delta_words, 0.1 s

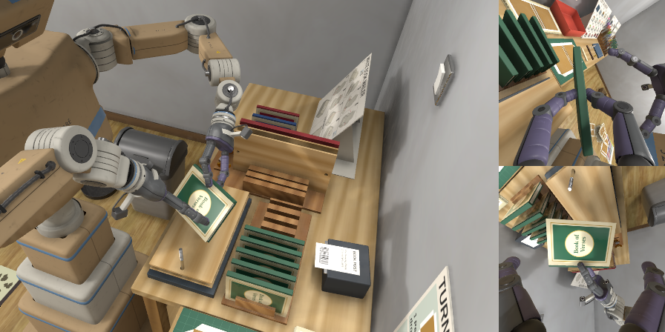R -114 624 545, 45 78 43, -69 0 73, 126, tips 0 -97 131, 0 96 132. L -47 652 609, -11 45 -89, -53 -78 -33, 6, tips 0 11 145, 0 -12 146. Base. Camera 914, 4 69 72, 100 -6 0

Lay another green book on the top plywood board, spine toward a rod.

R near 1 tipaway 0t500500499i500500500 L left 4 tipnear 1 cw 1 tipleft 1 close 6t500471483i500539473 B500500500
